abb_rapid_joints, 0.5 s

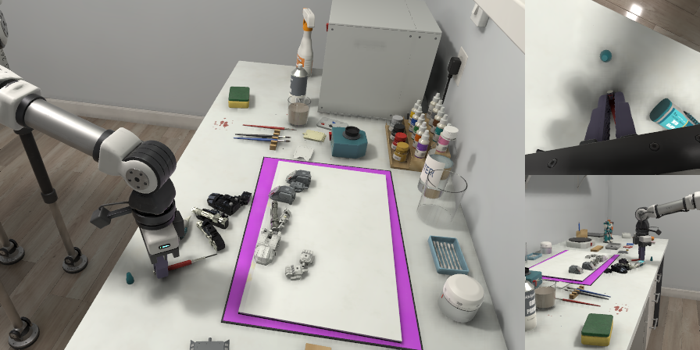R joints 58 98 -116 56 -70 74 137, 793 -372 17, -2 -3 -100, -58 81 -1, 8. Torso joints 558. Camera 1045 -841 611, -12 79 -60, 98 17 3
MoveAbsJ [58.0,97.7,-116.3,55.7,-70.1,74.4,137.5], vmax, fine, tool0;
g_MoveTo 8.4;
Set_torso [558.1];

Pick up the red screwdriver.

MoveAbsJ [40.9,99.3,-126.1,37.7,-78.6,91.6,125.3], vmax, fine, tool0;
g_MoveTo 0.0;
